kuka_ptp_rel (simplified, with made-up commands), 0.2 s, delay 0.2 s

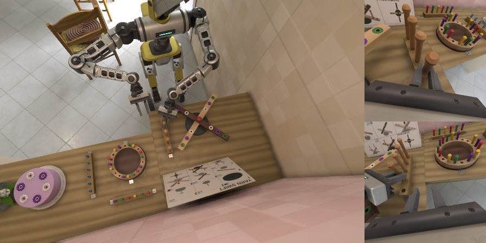R joints 74 71 -86 135 -151 66 75, 468 -249 116, 78 1 -63, 2 -100 1, 31. L joints 87 -1 -107 74 -138 40 68, 571 -157 68, 63 -46 -62, -59 -81 0, 15. Torso joints 421. Base. Camera 895 -214 1094, -29 16 -94, 32 94 6

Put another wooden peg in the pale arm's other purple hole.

R: PTP_REL {A1 0.00, A2 -0.08, A3 0.00, A4 0.01, A5 -0.03, A6 0.09, A7 0.03}
L: PTP_REL {A1 2.61, A2 2.32, A3 1.73, A4 4.15, A5 1.24, A6 3.83, A7 1.04}
L: GRIP(0.0)
